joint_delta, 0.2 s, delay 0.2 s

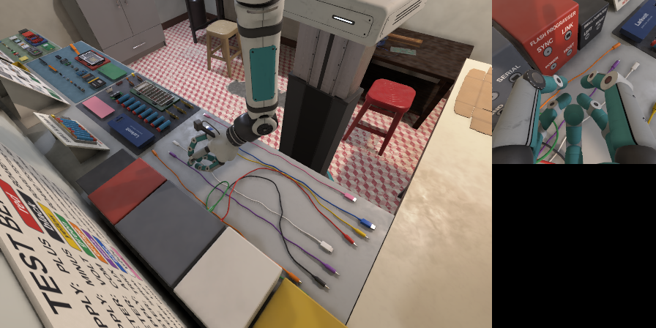R joints -16 69 117 53 -54 150, 536 -28 111, 59 -50 -63, -77 -11 -63, 25, tips 0 -29 146, 28 -9 147, 7 10 146, 12 -17 93, -11 -4 146. Torso joints 940. Base. Camera 717 393 669, -40 -44 -80, -72 70 -3

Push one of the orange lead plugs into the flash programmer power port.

R543514400689564405500t500500500i500500500m500500500r500500500l500500500
